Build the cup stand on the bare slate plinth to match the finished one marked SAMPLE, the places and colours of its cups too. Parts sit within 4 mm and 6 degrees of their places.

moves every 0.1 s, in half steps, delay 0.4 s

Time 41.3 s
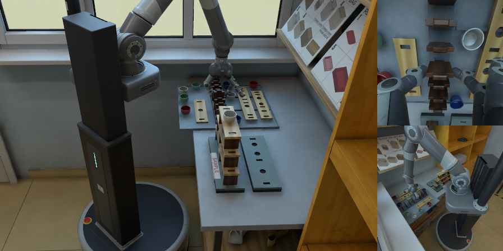C536 R544733643500600500600500502048t500463676i530607671m500534677r470610669e498579622

R534470425r500499500
R539496413r500498501
R542516403r500497501
R545530400499500502500r500495502
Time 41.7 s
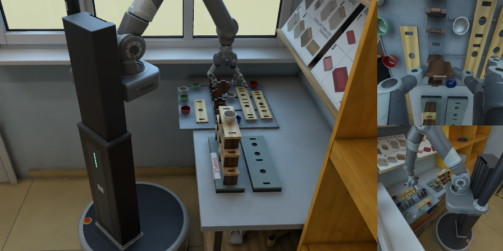C536 R548717632501600501600499502048t500463676i530604673m500534677r470605672e491569612

R545538400
R543540401r500495502e550532448
R542540400r500495502e548532444
R542538400
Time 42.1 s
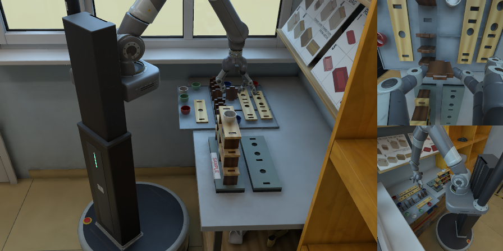C536 R558719611499600500600501502048t500463676i530603673m500534677r470601673e498572603

R542538403
R539536410
R534530419
R526520439
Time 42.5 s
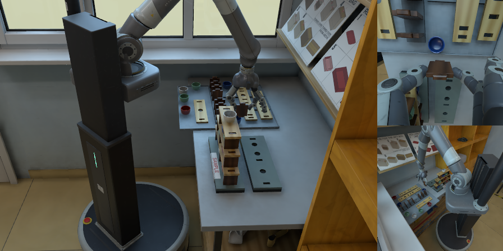C536 R567728589499600500600501502048t500463676i530603673m500534677r470596675e510579591

R517514460
R508508481
hold
hold
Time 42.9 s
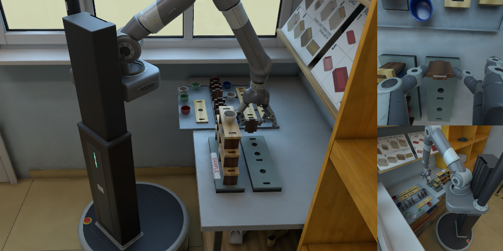C536 R575735571499600500600501502048t500463676i530603673m500534677r470595676e517587581

hold
hold
R499504502497500497500
R499506504496502499500
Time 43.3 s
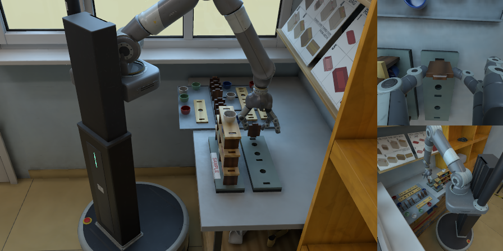C536 R576736568499600500600501502048t500463676i530603673m500534677r470595676e518588579

R499508504497502500500
R500510500
R500512497
R500510500
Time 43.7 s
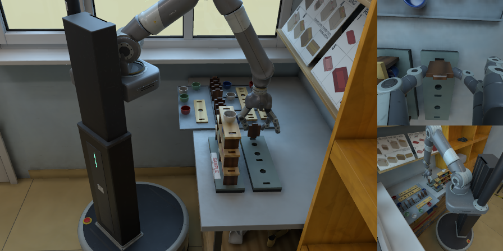C536 R576737569500600499600500501048t500463676i530603673m500534677r470595676e518588581

R500510500
R500510500
hold
hold
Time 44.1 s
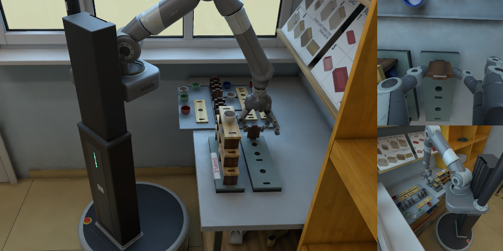C536 R576740569500600498600500501048t500463676i530603673m500534677r470595676e519590581

Rt500515496m500478494
R500500500t500507499i500502499m500489498
Rt500499500i500501500m500500501
Rt500498500m500501500
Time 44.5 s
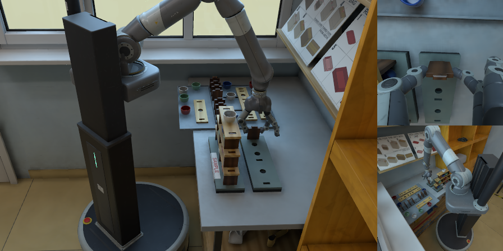C536 R576741569500600498600500501048t500463676i530603673m500534677r470595676e520591581

R500496500t500497500m500502500
R499480502t500497500i500499501m500503499
R497464503t500492500i500507496m500508500r500510495
R489454514t500493500i500513491m500508500r500516491
R476454530t500495500i500515489r500517490
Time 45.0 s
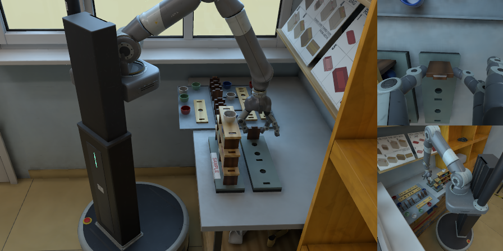C536 R576741569500600498600500501052t500461676i530603673m500536678r470595676e520591581

R463464550i500513490r500516490
R451478564500498500500i500509492r500512492
R441494576502498501500i500507494r500510492
R435506584r500507494
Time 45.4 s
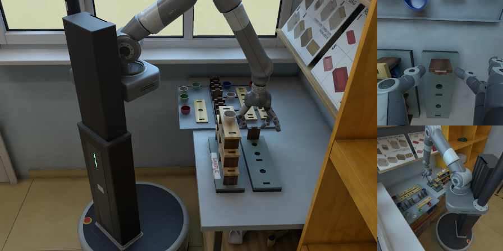C536 R574733571500600498600500501065t500455676i530611668m500543678r470606670e514584584

R434512585502498501500
R435514584i500501499
R443514575
R451512564
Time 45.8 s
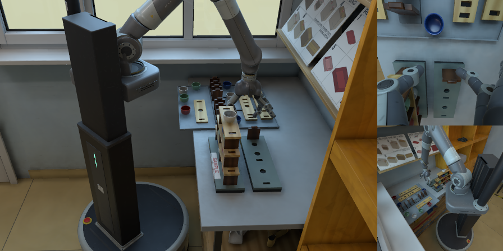C536 R562729586501600499600499502067t500454676i530623659m500544678r470620660e507577592

R463510550503500500500
R472508534
R485504516
hold
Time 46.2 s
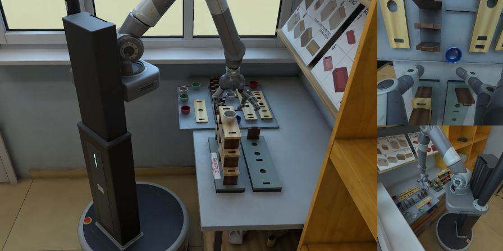C536 R549732604501600499600499503068t500454676i530624657m500544678r470624657e503575602

hold
hold
R502514501
R502528501500498503500t500504500m500496500
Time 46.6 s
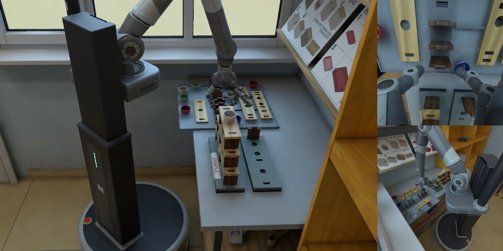C536 R544733610501600500600499502068t500454676i530625657m500544678r470624657e502575604

R502534501t500505500m500495500
R502530501m500495500
R500522500t500505500m500495500
R500514500t500505500m500495500
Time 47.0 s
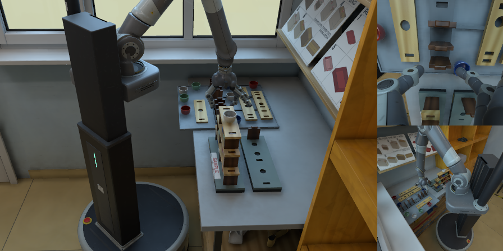C536 R544736610500600500600500503068t500454676i530625657m500544678r470624657e504577604

R500508500t500505500m500495500
Rt500505500m500495500
Rt500501500m500495500
Rt500503499i500499501m500495499
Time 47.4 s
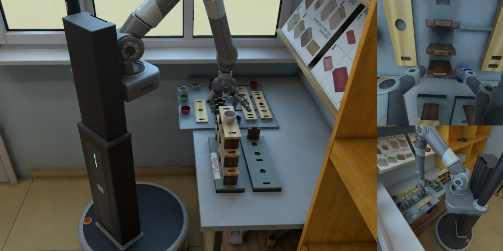C536 R544742610499600500600501503057t500459676i530625657m500539678r470624657e508581605

Rt500509498i500494505m500486496r500495504
Rt500515496i500493506m500478493r500493506
R501496498t500516496i500493506m500477493r500492506
R503480497t500517496i500492506m500477493r500492506
R508462491i500492506r500492506
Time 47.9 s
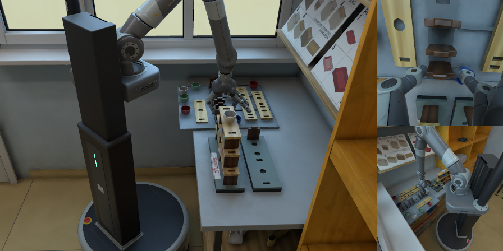C536 R544742610499600500600501503051t500461676i530624657m500535678r470624657e508581605

R520444478i500492506r500492505
R534436464i500492505r500492505
R548436446i500492505r500492505
R558442431i500493504r500492505
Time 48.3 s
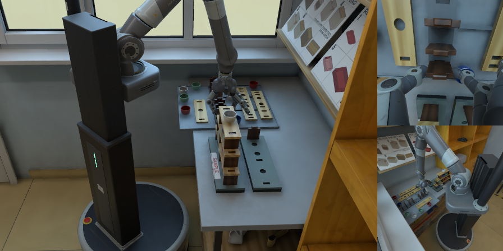C536 R545739610499600500600500503048t500463675i530615665m500534677r470615665e506578604

R563450422i500493504r500492505
R563458415i500494503r500491504
R559466411
R552474406i500496502r500495502
